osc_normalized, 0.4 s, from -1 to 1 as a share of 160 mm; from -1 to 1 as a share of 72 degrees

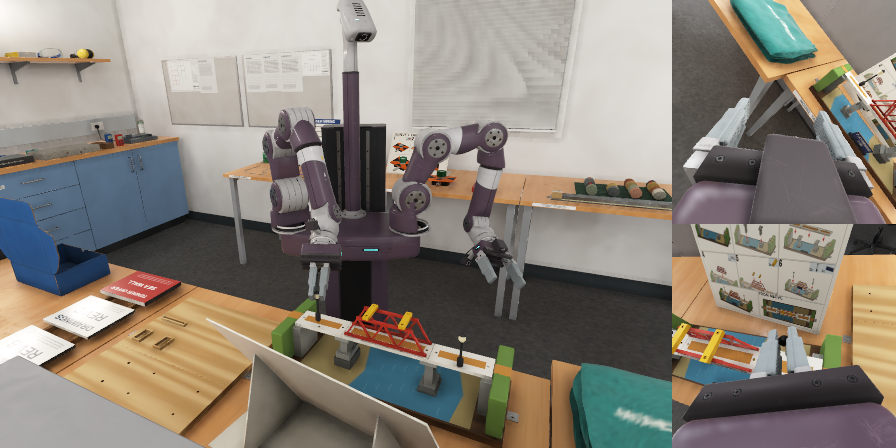R 455 -38 182, 82 0 -57, 0 -100 0, 13. L 221 444 108, 89 22 -41, 38 -86 36, 94. Base. Camera 1255 122 651, -93 -13 -35, -13 99 -3

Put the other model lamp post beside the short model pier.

[-0.001, -0.002, -0.033, 0.000, 0.000, 0.000, 1.00, 0.000, 0.000, 0.000, 0.000, 0.000, 0.000, -1.00, 0.000, 0.000, 0.000]
